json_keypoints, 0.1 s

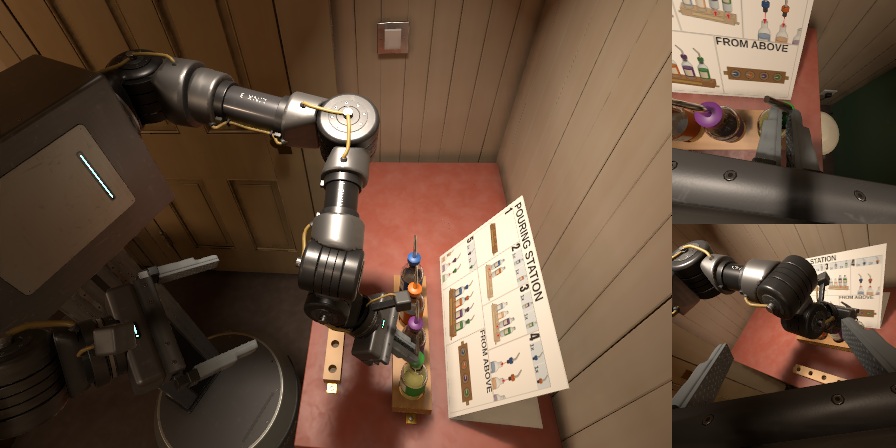R 445 6 515, 37 84 -40, 81 -50 -31, 110. L 644 162 234, 64 16 -75, 24 -97 0, 7. Base. Camera 709 -110 944, -37 52 -77, 87 49 -8
{"right": {"points": [400.6, -94.7, 562.5, 392.2, 38.6, 534.5, 497.5, -26.5, 494.7]}, "left": {"points": [567.4, 143.0, 324.7, 647.1, 149.4, 234.2, 640.6, 175.3, 234.2]}, "base": [0.0, 0.0, 0.000]}

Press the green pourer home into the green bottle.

{"right": {"points": [400.3, -94.4, 562.6, 391.9, 38.9, 534.6, 497.1, -26.2, 494.7]}, "left": {"points": [567.3, 143.2, 324.7, 646.2, 152.9, 234.2, 641.3, 172.3, 234.3]}}
